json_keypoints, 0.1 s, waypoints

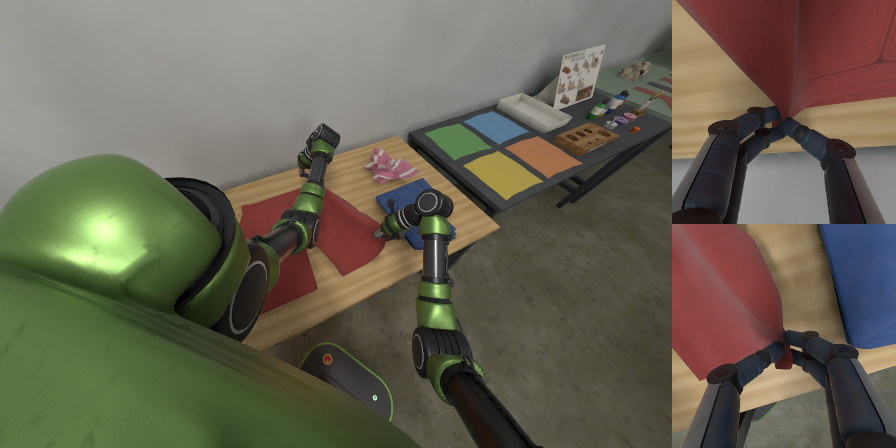R 540 137 898, 20 19 -96, 73 -68 2, 0, tips 0 -7 142, 12 8 144, -12 7 144. L 637 542 884, 20 15 -97, -69 72 -4, 0, tips 0 3 142, 12 -10 145, -12 -3 144. Base. Head 34 54. Camera 94 43 1559, 48 33 -81, 57 -82 0
{"right": {"points": [516.5, 114.0, 1013.8, 532.8, 143.5, 898.1, 547.4, 129.8, 898.5], "thumb": [0.0, -7.1, 141.5], "index": [11.5, 7.6, 144.3], "middle": [-11.5, 7.4, 144.5]}, "left": {"points": [612.6, 524.8, 1000.5, 630.0, 549.7, 884.0, 643.8, 535.3, 884.7], "thumb": [0.0, 3.5, 142.1], "index": [11.5, -9.5, 145.1], "middle": [-11.5, -3.1, 144.2]}, "base": [0.0, 0.0, 0.000], "head": [0.601, 0.949]}

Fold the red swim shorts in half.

{"right": {"points": [514.9, 114.3, 1015.2, 531.2, 143.9, 899.7, 545.8, 130.3, 900.0], "thumb": [0.0, 6.6, 134.3], "index": [11.5, -4.0, 138.6], "middle": [-11.5, -5.6, 138.5]}, "left": {"points": [610.4, 525.1, 1001.2, 627.2, 550.1, 884.6, 641.1, 535.7, 885.2], "thumb": [0.0, -0.4, 140.6], "index": [11.5, -4.2, 143.8], "middle": [-11.5, 0.4, 142.7]}, "base": [-0.1, 0.2, -0.001], "head": [0.592, 0.950]}
